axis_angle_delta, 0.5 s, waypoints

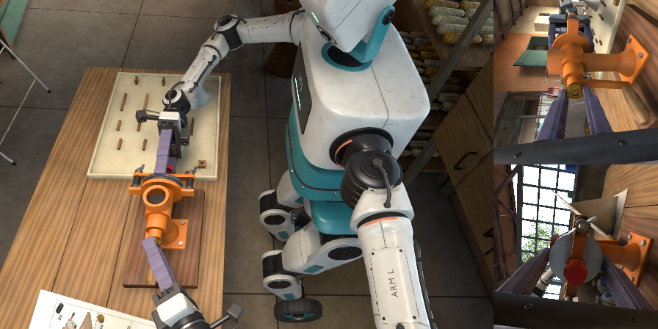R 444 134 159, 2 100 0, 0 0 -100, 88. L 447 292 160, 48 -87 -10, -20 0 -98, 26. Base. Camera 305 578 835, -6 -59 -80, -100 2 6

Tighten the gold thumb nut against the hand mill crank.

right position: 0.0 0.0 0.0; rotation: -0.90 0.21 0.39 0.1; gripper: 7.8
left position: 0.0 0.0 0.0; rotation: -0.01 -1.00 0.00 39.0; gripper: 0.0
